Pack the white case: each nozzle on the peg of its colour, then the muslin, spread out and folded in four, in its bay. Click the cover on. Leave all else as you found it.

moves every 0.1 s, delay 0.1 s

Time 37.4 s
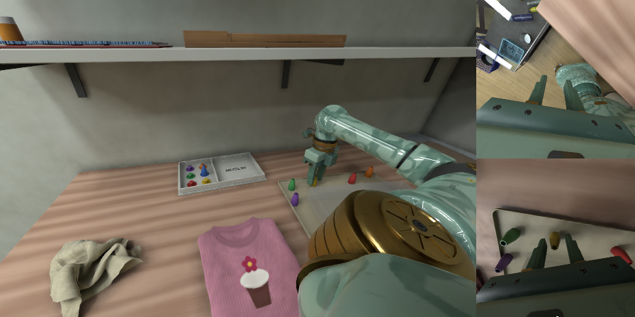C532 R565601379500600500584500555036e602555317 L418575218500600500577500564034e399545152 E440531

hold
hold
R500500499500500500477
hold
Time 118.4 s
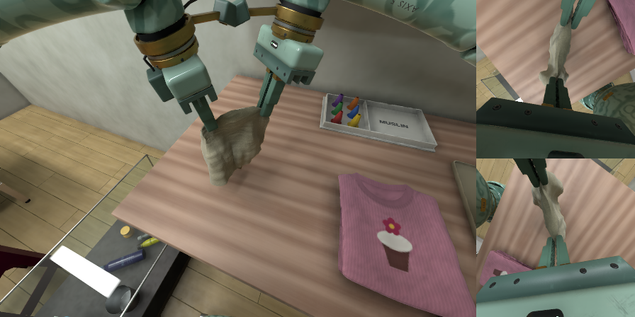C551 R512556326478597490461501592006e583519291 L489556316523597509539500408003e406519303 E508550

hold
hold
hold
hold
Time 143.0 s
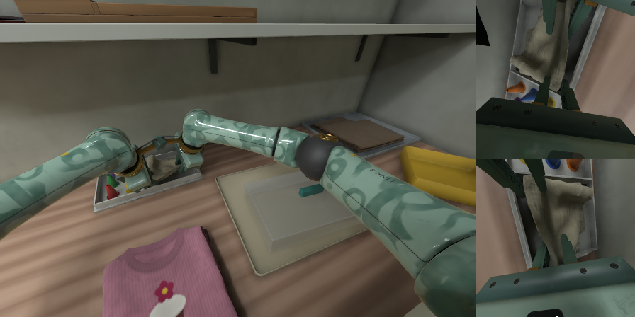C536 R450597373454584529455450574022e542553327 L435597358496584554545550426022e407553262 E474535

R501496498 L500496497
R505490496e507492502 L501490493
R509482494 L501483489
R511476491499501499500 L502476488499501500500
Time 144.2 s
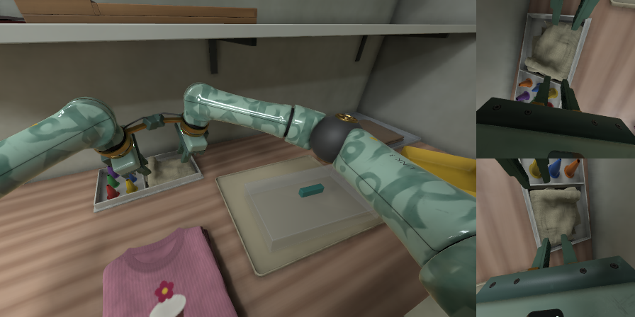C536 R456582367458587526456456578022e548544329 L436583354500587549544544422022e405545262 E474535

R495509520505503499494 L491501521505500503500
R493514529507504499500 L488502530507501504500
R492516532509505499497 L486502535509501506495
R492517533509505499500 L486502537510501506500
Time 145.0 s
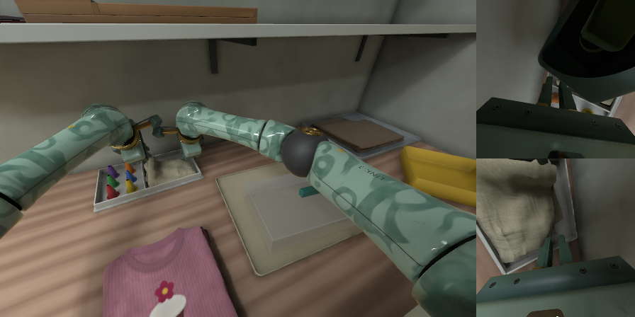C536 R451595387465583544462444574013e533549325 L427585377491576565536563431014e420547269 E474535

R501514503 L497503512505500503500
R500508501501501500500 L498501507503500502500
hold
hold
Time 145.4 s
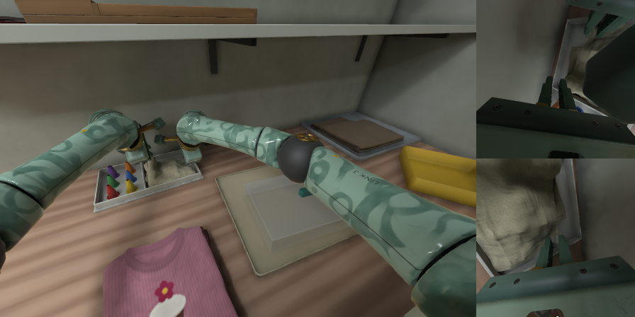C536 R451599389466582547462443573013e532552325 L426586382488572569533568435014e425548272 E474535

L500500500
R500501500
R497501503
R493501505
R491501506
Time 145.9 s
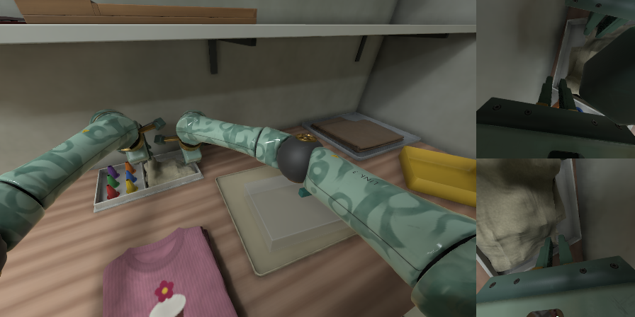C536 R451599389466582547462443573013e530552324 L426586382488572569533568435014e425548272 E474535

R491501506
R491501506
R492499506 L500501499
R497493502500499501500 L499507499
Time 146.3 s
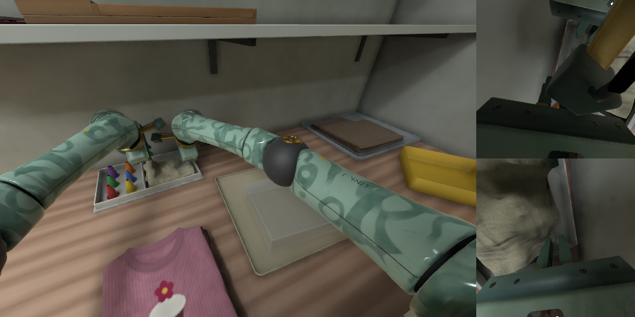C536 R447599392466582547462443573013e522551321 L426586382488572569533568435014e426548272 E474535

R502485499499498502500 L498514499
R507480494498498503500 L499516499
R508480490497499502500e525492512 L498514498
R508483487497499501500e523492510 L497512497500499501500
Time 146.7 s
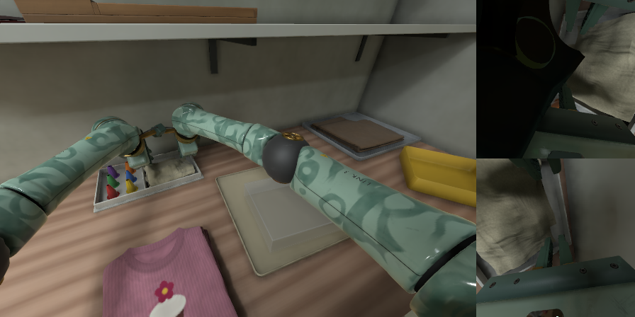C536 R447594392463582545462443573013e525549322 L425591381488572569533568435014e425551271 E474535

R508485485497498501500e522493509 L497512497
R508485485497498501500 L498509498
R507488487497499501500 L498507498
R504493493 L499498496499500500500
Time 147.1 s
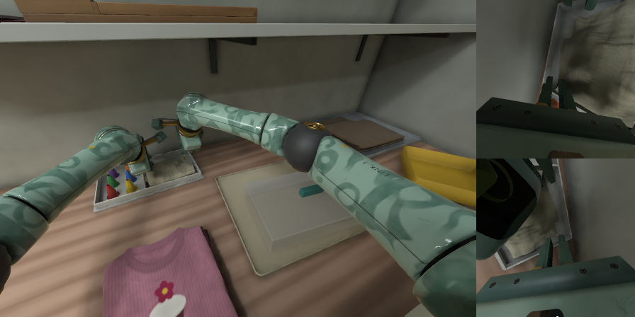C536 R451587386461583541461445574013e534546326 L424596380487572569533568435014e424553271 E474535

R502497497498499500500 L502488494498500499500e491492498
R501498497 L505479491498500498500e486488496
R502497495499500500505 L506476486497501497505e481488494
R505496490498499501500 L508478478495501496500
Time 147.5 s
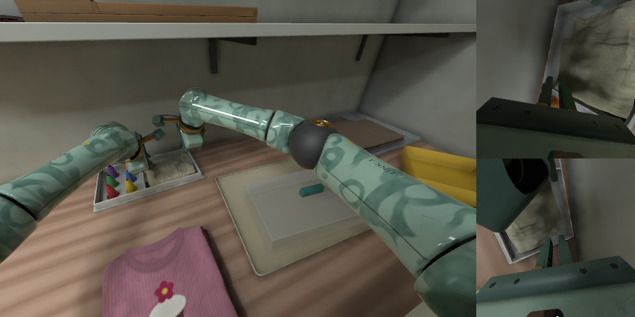C536 R452586384461584538461447575013e537545327 L425592378488573567534567434014e421551269 E474535

R508494485497498501506 L511481472493501495505
R510493481496498501500 L513484469492502494500
R509492481495498501500 L513485468492502494500
R508493484496499501500 L511488473493501495500
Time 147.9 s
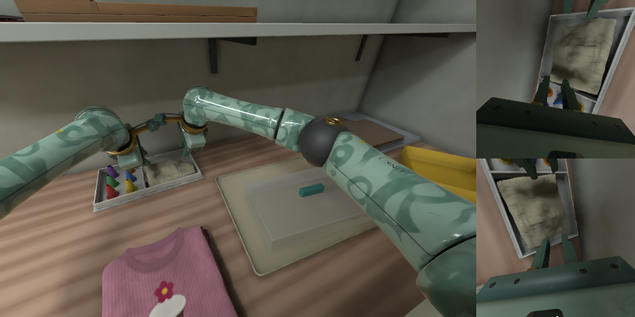C536 R455583378459584534460450577024e543545328 L429584368494579561538558428023e411547265 E474535

R506495488497499501500 L508492480495501496500
R503498494498499500500 L504496490497500498500
R501499498499500500503 L501498497498500499503
hold
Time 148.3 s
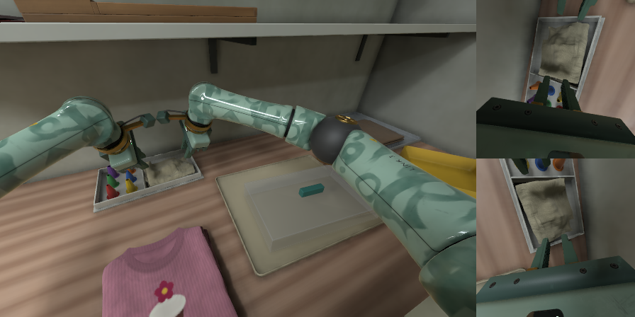C536 R458582374457586530459453578024e547544329 L432581359499583555540551424023e406546262 E474535

L501499499
hold
hold
R500500499
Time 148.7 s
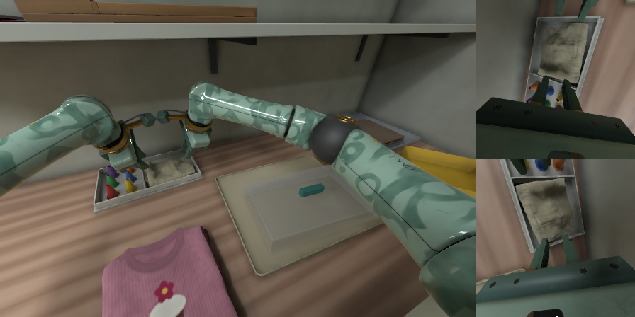C536 R458582373457586530460453578027e548544329 L433581359499584554540550423026e406545263 E474535

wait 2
L497501508502500502497
L493504517505500503491
L489506526507499505500
L485507532509498506496
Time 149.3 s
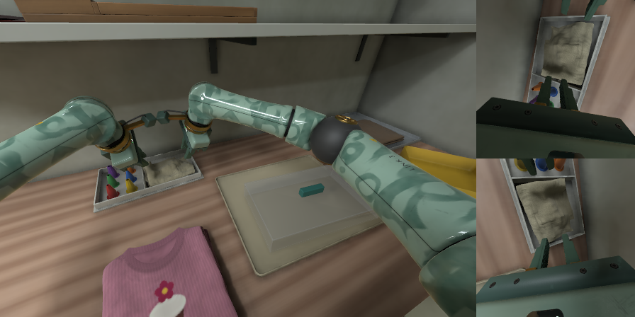C536 R458582373458586530460453578027e547544329 L431582363498582557539553425017e408546264 E474535

L485509534510499506500
L486512532509499506500
L492516522507499505500
L498520512
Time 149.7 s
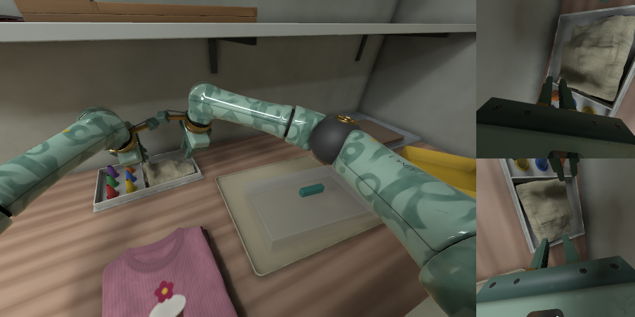C536 R458582373458586530460453578027e548544329 L425586376490575566535564432013e418549269 E474535

L503520505502500501500
L505517503
L506515503501500501500
L506511503
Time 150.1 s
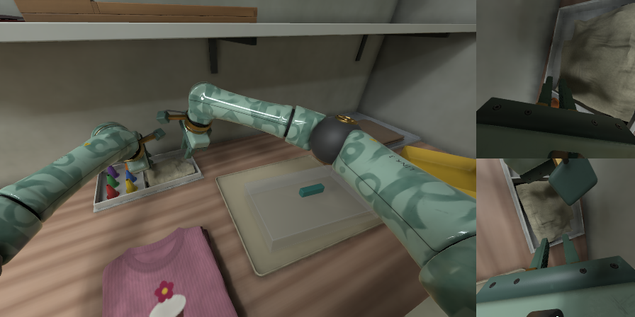C536 R458582373458586530460453578027e548544329 L425594380488572568534568435013e423553270 E474535

L504507501
hold
hold
hold
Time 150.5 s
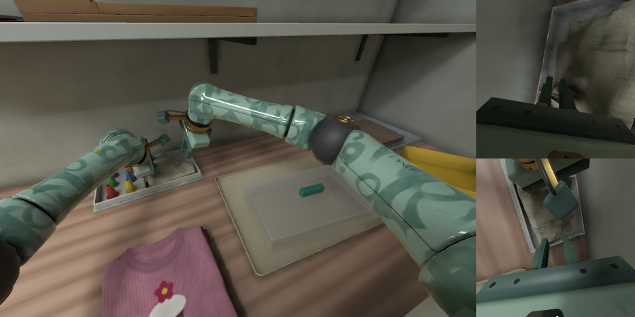C536 R458582373458586530460453578027e547544329 L427598381488571569533568435013e426554271 E474535

R510498492499501494500 L501490497500500499500
R521496484498503487500 L502481493499500499500
R532493477498505482500 L501473486498500498500e478486495
R539493473497505480503 L501471479496500498506
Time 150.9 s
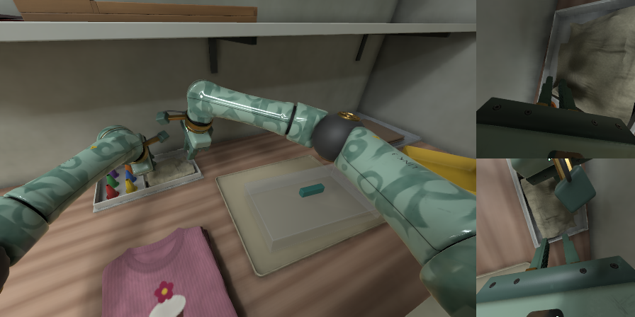C536 R462581370466589529457457580027e548542329 L427594380488572568534568435013e423553270 E474535

R541494473495505484500 L499476465493499498500
R540495476494504490503 L497483451490497497505
R539496478493504494500 L494488442488495498500
R537497479493503497503 L494490440487495498506
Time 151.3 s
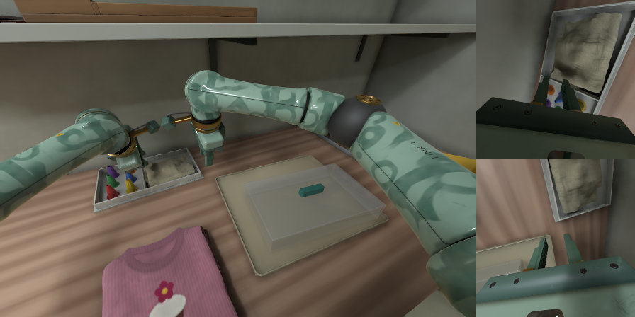C536 R478579360488596526455471585033e555535329 L427585366490578562538560430024e409548264 E474535

R536497480494503498500 L494492440487495498500e469484476
R536497481494503498503 L494493440487495498505
R536497481493503497500 L493492438486495498500
R536497481494503497500 L493492439486495497503
